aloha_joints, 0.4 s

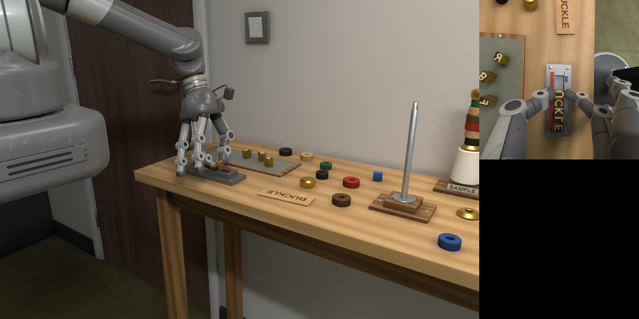R joints -75 70 -68 110 36 66 139, 520 107 49, -1 -37 -93, -99 -10 6, 14, tips 0 -19 175, 30 96 176, 0 19 177, -30 99 175. Torso joints 809. Camera -72 -559 348, 67 67 -32, 70 -71 -2
[-1.307, 1.226, -1.193, 1.922, 0.621, 1.144, 2.431, 0.09, 0.000, -0.019, 0.175, 0.030, 0.096, 0.176, 0.000, 0.019, 0.177, -0.030, 0.099, 0.175, 0.809]

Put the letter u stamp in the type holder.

[-1.310, 1.233, -1.187, 1.918, 0.628, 1.142, 2.438, 0.00, 0.000, -0.010, 0.172, 0.030, 0.095, 0.176, 0.000, 0.004, 0.172, -0.030, 0.099, 0.175, 0.809]
